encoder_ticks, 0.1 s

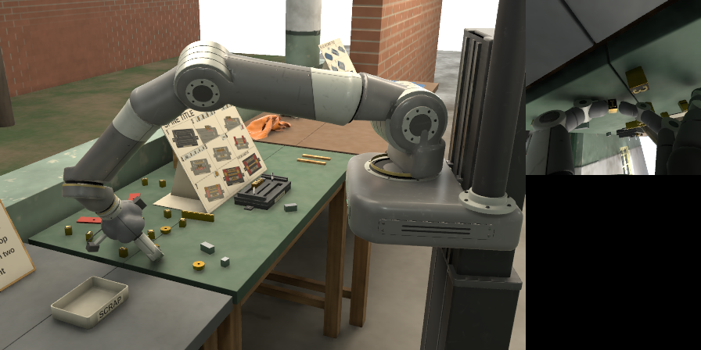R joints -14 72 -26 70 -25 74 34, 632 -139 809, -33 -48 -81, 67 -72 16, 16, tips 0 -20 156, 30 125 157, 0 19 160, -30 124 157. Torso joints 816. Base. Camera 215 1041 1462, 11 -93 -35, -99 -12 0
1885,2872,1757,2840,1761,2884,2429,16,0,-20,156,30,125,157,0,19,160,-30,124,157,816,0,0,2048

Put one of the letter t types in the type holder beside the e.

1885,2876,1756,2838,1761,2882,2433,10,0,-20,158,30,125,157,0,15,160,-30,125,157,816,0,0,2048
